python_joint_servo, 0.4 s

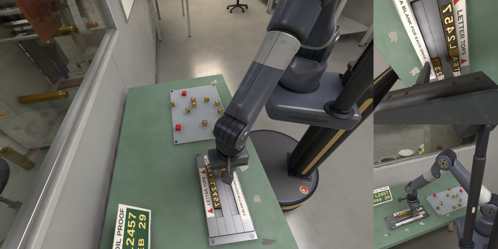R joints -63 55 77 0 48 -50, 288 456 35, 0 0 -100, 91 41 0, 30. Torso joints 527. Base. Camera 280 733 594, 27 -60 -75, -95 -30 -10
arm.servo_j([-1.108, 0.960, 1.351, -0.002, 0.833, -0.880])
arm.gripper.move(0.030)
torso.move(0.527)
base.move(0.000, 0.000, 0.000)

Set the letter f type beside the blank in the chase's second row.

arm.servo_j([-1.025, 0.895, 1.396, -0.003, 0.854, -0.823])
